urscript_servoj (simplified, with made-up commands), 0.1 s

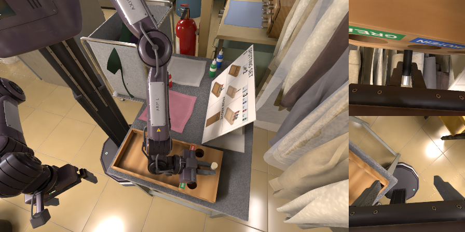R joints -4 -2 -9 104 -16 -100 24, 421 -139 180, 0 0 -100, 0 -100 0, 110. L joints 46 10 -103 37 -13 -79 -31, 581 285 85, 51 78 -36, -83 55 0, 17. Torso joints 946. Base. Camera 671 108 701, -50 25 -83, 52 85 -6
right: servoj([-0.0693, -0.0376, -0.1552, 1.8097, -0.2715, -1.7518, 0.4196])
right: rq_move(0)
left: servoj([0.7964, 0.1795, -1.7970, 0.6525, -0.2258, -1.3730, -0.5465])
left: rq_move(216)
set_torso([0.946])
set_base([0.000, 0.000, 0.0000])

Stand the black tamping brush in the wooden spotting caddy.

left: servoj([0.7903, 0.1642, -1.8007, 0.6241, -0.2196, -1.3603, -0.5483])
left: rq_move(177)
set_base([0.000, 0.000, 0.0003])
